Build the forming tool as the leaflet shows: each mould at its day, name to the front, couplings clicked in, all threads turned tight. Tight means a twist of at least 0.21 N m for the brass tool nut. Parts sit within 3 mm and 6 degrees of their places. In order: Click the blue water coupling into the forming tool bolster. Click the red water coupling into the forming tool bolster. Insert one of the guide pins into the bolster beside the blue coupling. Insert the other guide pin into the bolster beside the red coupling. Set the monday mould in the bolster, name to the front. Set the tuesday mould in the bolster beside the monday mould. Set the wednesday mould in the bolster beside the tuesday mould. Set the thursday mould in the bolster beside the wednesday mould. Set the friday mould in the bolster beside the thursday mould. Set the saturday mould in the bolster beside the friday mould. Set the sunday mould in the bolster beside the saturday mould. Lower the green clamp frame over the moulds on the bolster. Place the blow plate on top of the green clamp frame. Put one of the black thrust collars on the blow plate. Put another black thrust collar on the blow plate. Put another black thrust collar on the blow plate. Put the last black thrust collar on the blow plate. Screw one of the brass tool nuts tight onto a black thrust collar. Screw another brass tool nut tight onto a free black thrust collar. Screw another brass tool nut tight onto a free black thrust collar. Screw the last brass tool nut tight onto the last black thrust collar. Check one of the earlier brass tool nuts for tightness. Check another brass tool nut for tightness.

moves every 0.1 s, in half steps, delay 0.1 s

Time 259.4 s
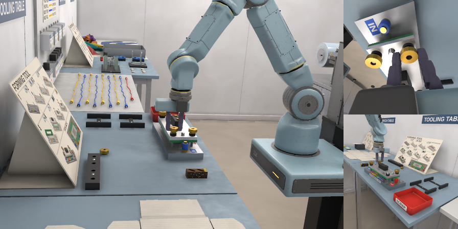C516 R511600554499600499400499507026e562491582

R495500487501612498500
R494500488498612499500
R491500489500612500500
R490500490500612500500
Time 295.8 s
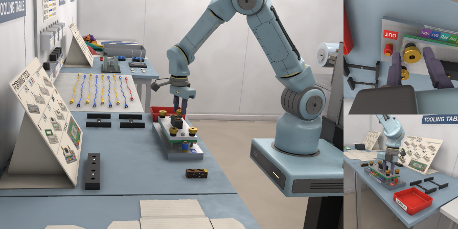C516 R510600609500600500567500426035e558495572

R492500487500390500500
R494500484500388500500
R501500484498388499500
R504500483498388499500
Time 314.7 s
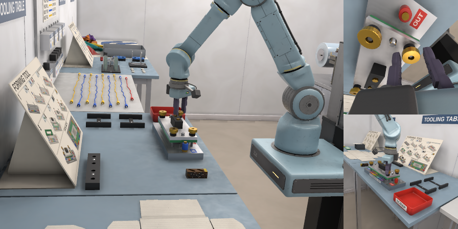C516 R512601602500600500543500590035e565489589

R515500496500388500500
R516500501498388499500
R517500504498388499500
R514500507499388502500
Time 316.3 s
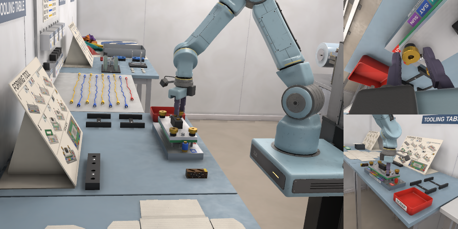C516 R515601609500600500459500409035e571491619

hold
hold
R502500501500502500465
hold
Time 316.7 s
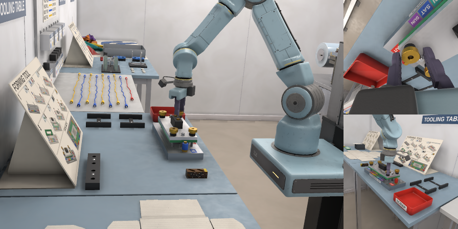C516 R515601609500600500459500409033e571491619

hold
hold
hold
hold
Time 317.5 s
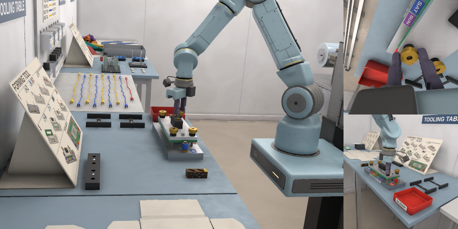C516 R516601608500600500426500433027e571490614

R506498487500614500500
R504498488500614500500
R502498487501614498500
R497498486501612498500
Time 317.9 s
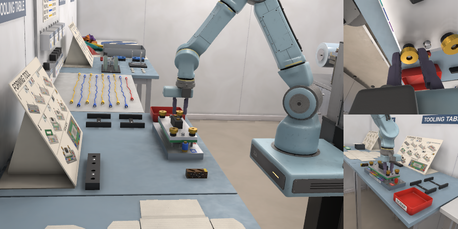C516 R517601605499600500401499512027e570488606

R496498488501612498500
R492498490501614498500
R490498490501616498500
R488498492500618500500
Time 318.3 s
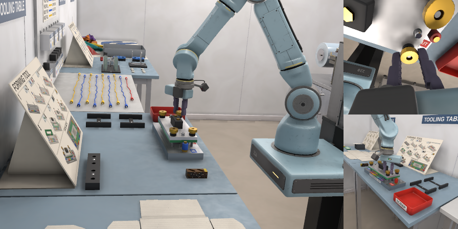C516 R515601603500600500444500583027e568488598

R488500496500618500500
R487500498500620500500
R487500501501616498500
R488500504501616498500
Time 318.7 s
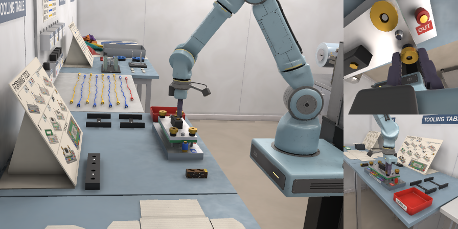C516 R512601603500600500530500596027e565489591

R490500508500616500500
R490500510500618500500
R494500513501618498500
R496500512501618498500
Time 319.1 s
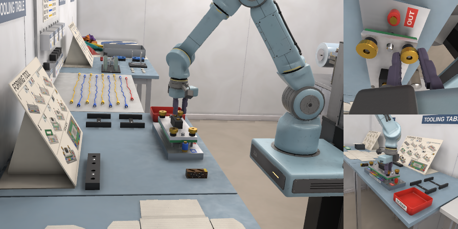C516 R510601604499600500593501538027e562491584

R499500512501614498500
R502498511501594498500
R503498509501576498500
R504498508501566498500
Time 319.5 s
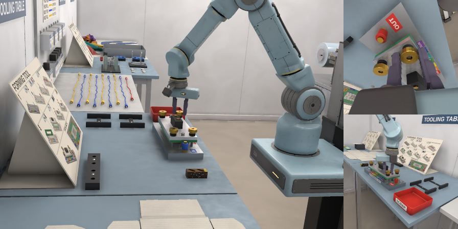C516 R510601607499600500594501466027e560493577

R505498506501564498500
R505498506501564498500
R507498505500564500500
R507498505500564500500
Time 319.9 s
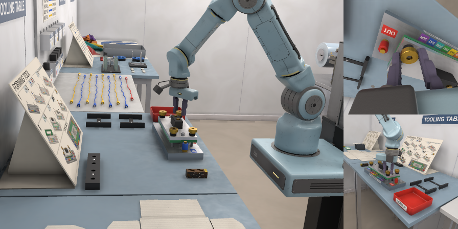C516 R511601608499600500568501426027e559494572

R508498503500562500500
R498500499500484500500
hold
R498500499
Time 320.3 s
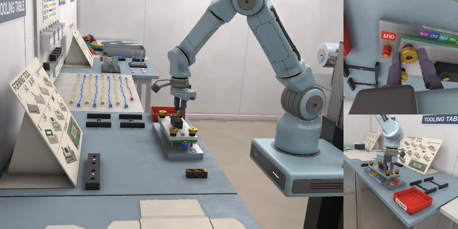C516 R511601608499600500562501422026e558495571

hold
hold
R502500501500512500500
R503500502500528500500
R503500502500536500500
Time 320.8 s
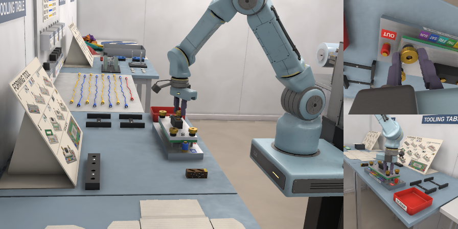C516 R511601608499600500559501419026e558495571

R503500502500536500500
R503500502500536500500
R503500502500534500500
R502500501500524500500
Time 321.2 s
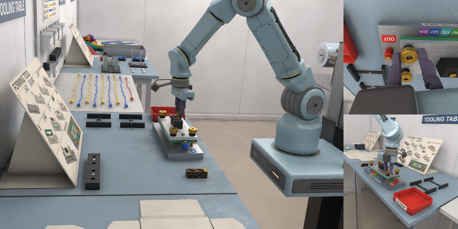C516 R512601609499600500540500408026e558496569

hold
R500500500
hold
R500500500500504500512
hold
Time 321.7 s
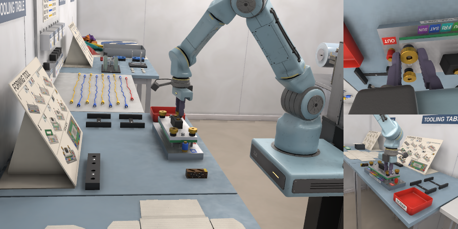C516 R512601609499600500531500405026e557496567

R500500500500502500500
hold
R500498500
R500488500
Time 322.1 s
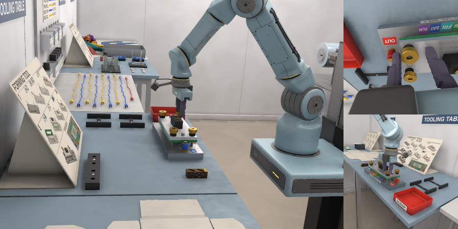C516 R512601609499600500530500405038e557496567

R494474501500498500500
R478462497500490500500
R459462493500480500500
R442476489500474500500
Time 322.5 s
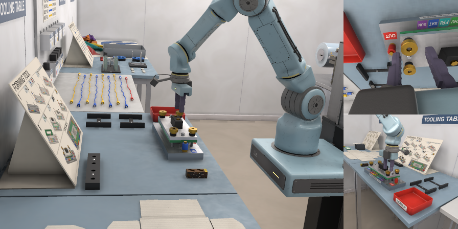C516 R509595609499600500534500406038e559495567

R433490488500470500500
R445506491500476500500
R467512494500486500500
R487510498500494500500
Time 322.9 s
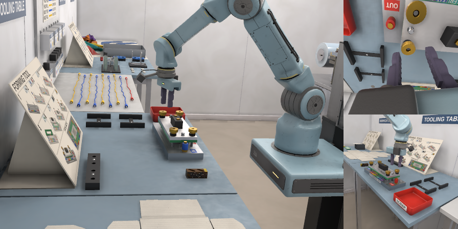C516 R497593607500600500551500414038e554499568

hold
hold
hold
R499512497
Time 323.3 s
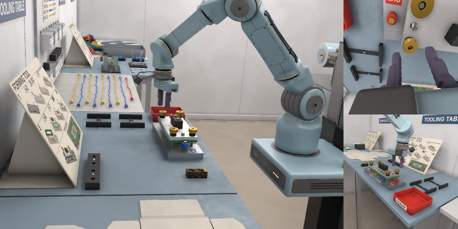C516 R496594606500600500553500415038e553499568

R499524497
R498528499
R501524498
R502516497
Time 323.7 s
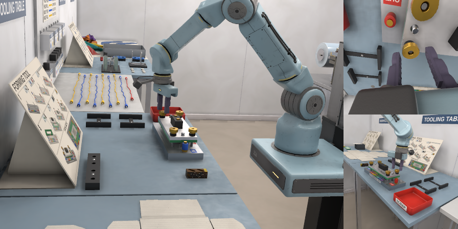C516 R496599606499600500553500415038e551502568

R502508497
R501504498
hold
hold
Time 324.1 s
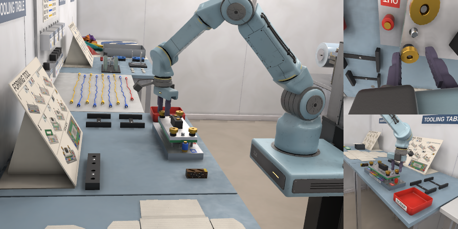C516 R496601606499600500553500415038e550502568

hold
R500500500499500502462
hold
hold
hold
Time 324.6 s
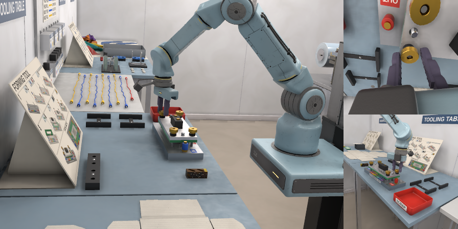C516 R496601606499600500553500415028e551502568

hold
hold
hold
hold
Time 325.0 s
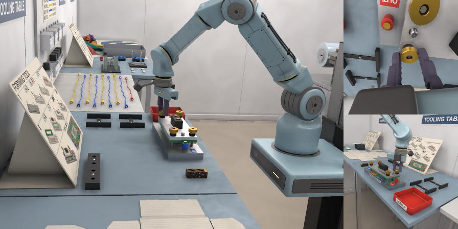C516 R496601605499600500553500415027e551502568

R500500500501506498500
R503500499498516499500
R503500499498526499500
R504500501500530500500
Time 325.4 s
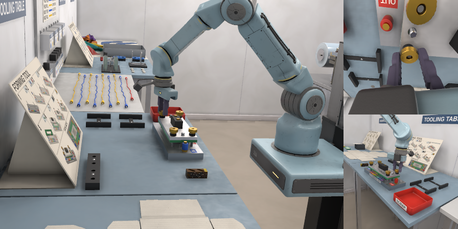C516 R497601606499600499545500410027e550502567

R503500499500526500500
hold
hold
R503500499500512500500
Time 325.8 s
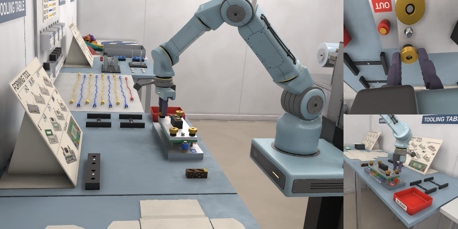C516 R497601606499600500534500406026e550503566

R503500499500522500500
R503500499500528500500
R503500499500528500500
R504500501498530499500
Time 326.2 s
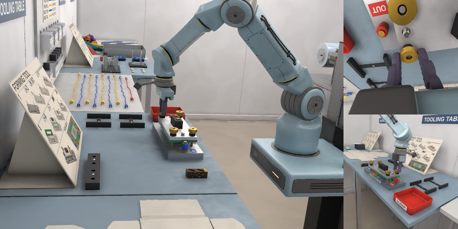C516 R497601606499600500519500402026e550504563

R506500499498530499500
R503500499500520500500
hold
hold
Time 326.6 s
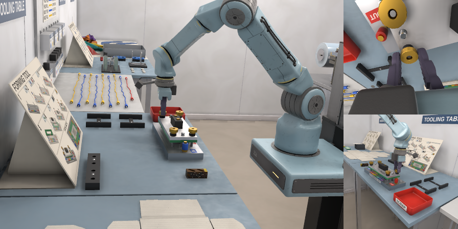C516 R498601606499600500507500400027e549504562

R501500498500504500511
hold
hold
R499500497
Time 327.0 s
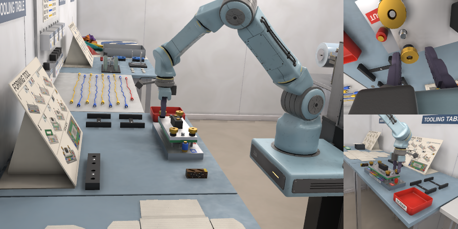C516 R498601606499600500505500400038e549505562

R499492497
R500478500
R505464489500494500500
R513454470500484500500
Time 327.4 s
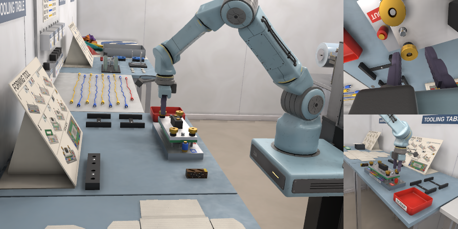C516 R498597605499600500506500400038e552502561

R525460447500470500500
R535474425500456500500
R541488409501450498500
R542496405501448498500
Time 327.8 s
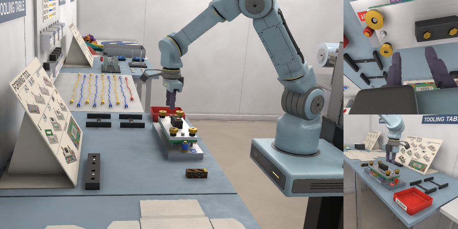C516 R505591590499600500535500406038e565494557

R544500404500446500500
R544500409500446500500
R540502411500450500500
R535506417500454500500
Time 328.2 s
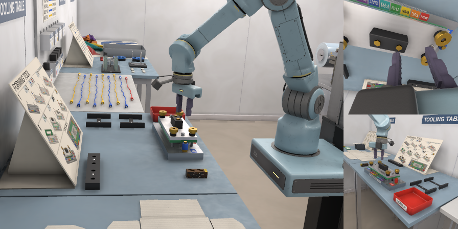C516 R514591570499600500569501427038e577489554

R528512434498464499500
R518518459498478499500
R509518480500488500500
hold
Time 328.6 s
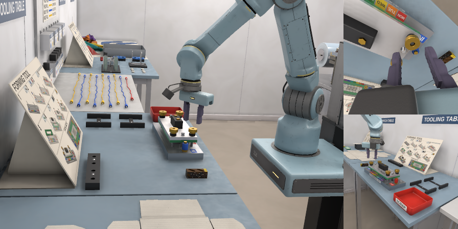C516 R519594560499600500582501442038e579489552

hold
hold
R502512501
R504524501498500499500
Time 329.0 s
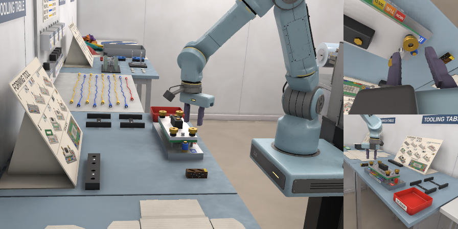C516 R519595560499600500582501442038e579489552

R504528501
R502524501
R501516498
R502510497
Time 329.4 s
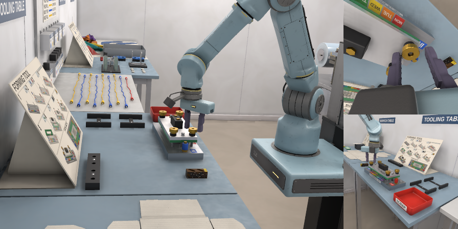C516 R520600560499600499582500443038e576491551

hold
hold
hold
R502500501500500500462
hold
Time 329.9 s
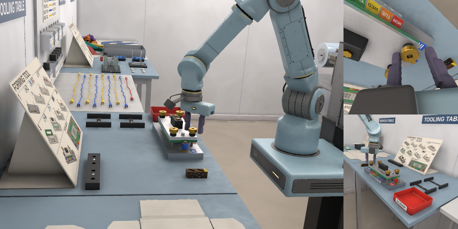C516 R520601559499600499582500442037e576491550

R500500500
hold
hold
hold
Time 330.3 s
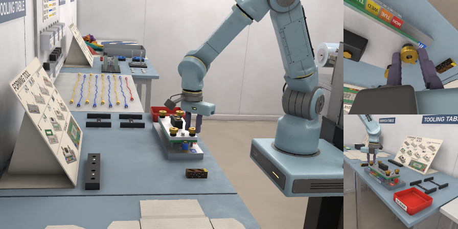C516 R520601559499600499582500442026e576491550

R499500502500506500500
R501500503501518498500
R501500503501528498500
R502500504500532500500
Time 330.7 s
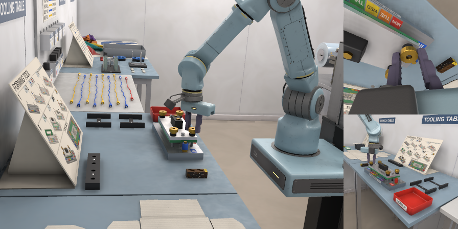C516 R520601559500600499579500439026e576491550

R501500503500526500500
hold
R500500500
hold
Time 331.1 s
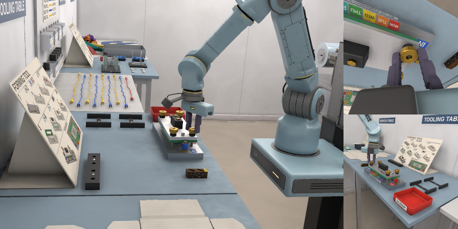C516 R521601560500600499569500428026e576492548

hold
R500500500500504500540
R500500500500504500540
R500500500500502500540
R500500500500502500536
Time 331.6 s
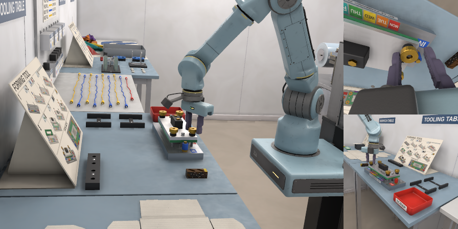C516 R521601560500600499568500427049e576492548

hold
hold
hold
hold
R500492500
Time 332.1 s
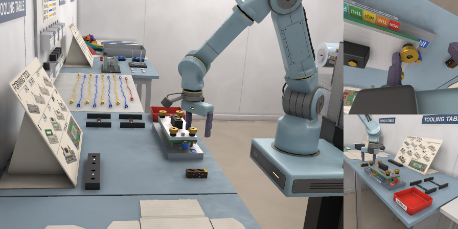C516 R521601560500600499568500426072e576492548

R499478502
R500454500500496500500
R501432498500488500500
R504420491500474500500
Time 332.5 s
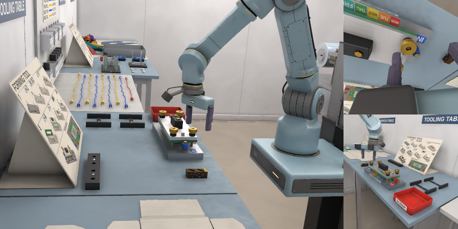C516 R521594560500600499569499428072e580490550

R509418484500456500500
R510432478502442501500
R511452476502434501500
R510472478500440500500
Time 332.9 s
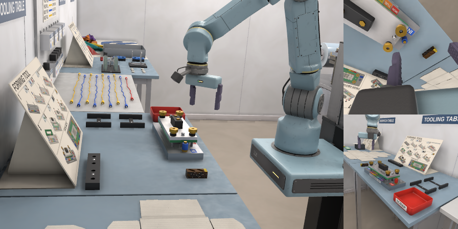C516 R523577556499600500593501463072e591482560

R509488484500458500500
R504498491500476500500
R501502496500490500500
hold
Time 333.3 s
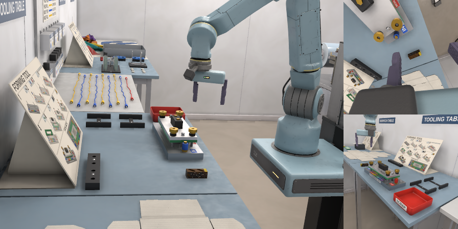C516 R524575553499600500599501484072e593481562

R500500500
hold
hold
hold
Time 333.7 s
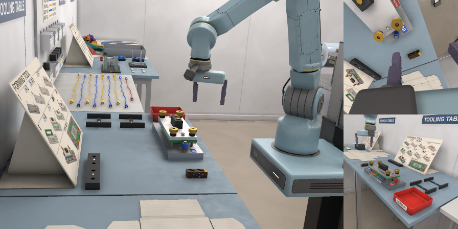C516 R524575553499600500599501484072e593481562

hold
hold
hold
hold
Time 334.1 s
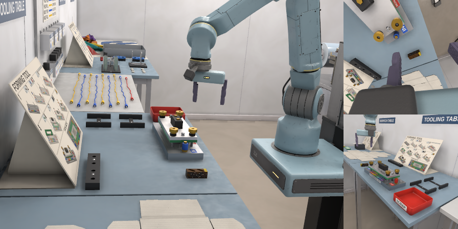C516 R524575553499600500599501484072e593481562

done
